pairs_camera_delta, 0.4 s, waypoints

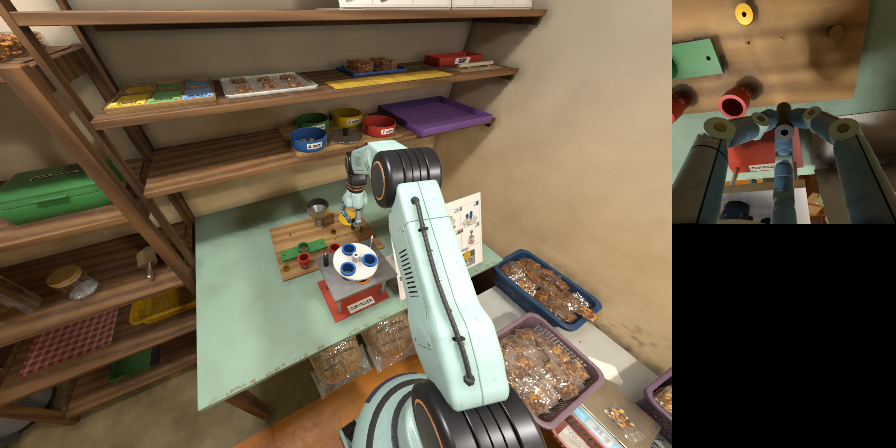R 70 -12 896, 0 75 67, 97 17 -18, 12, tips 0 -14 146, 12 6 147, -12 7 146. Base. Head -24 44. Camera 1576, 0 -72 -70

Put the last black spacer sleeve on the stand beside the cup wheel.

position x=+21 y=-6 z=-86 rotation rx=-0.4 ry=-3.1 rz=-2.9 grip=-12 thumb thumb_x=+0 thumb_y=+12 thumb_z=-6 index index_x=-17 index_y=-10 index_z=-10 middle middle_x=+16 middle_y=-8 middle_z=-9 | head pan=+0.1 tilt=+0.0
